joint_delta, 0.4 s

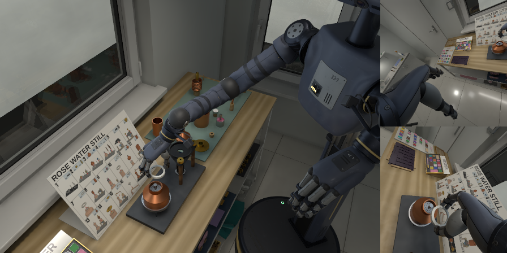R joints 42 16 -41 76 23 -67 25, 660 -113 181, -1 0 -100, 98 18 -1, 53, tips 15 12 125, 24 81 126, 7 80 125, -10 43 56, -22 42 51. L joints 49 79 -10 128 83 -98 40, 410 351 521, 0 0 -100, -100 0 0, 96, tips 15 12 123, 21 -106 124, 4 -106 125, -13 -107 122, -28 -104 102. Torso joints 802. Base. Camera 810 645 1077, -26 -70 -66, -94 33 2

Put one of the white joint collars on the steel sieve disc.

R528439482405484547485485t501516499i499493499m500492499r500499500l501500500 L502499499500500498501500 B500500500
